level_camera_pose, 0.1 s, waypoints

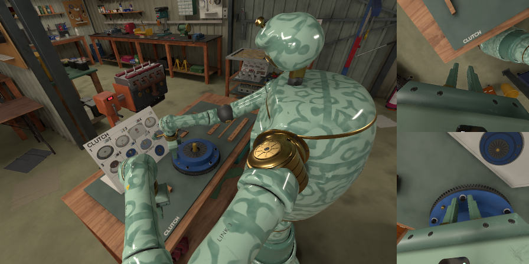R -178 686 732, 0 100 0, -24 0 97, 22. L -172 542 306, 0 100 0, 97 0 22, 21. Base. Camera 750, -4 59 80, 100 7 0
R456672433500600500476500597022 L457635327500600500597500522021 B500500500

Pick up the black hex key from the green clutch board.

R456663433500600500476500597022
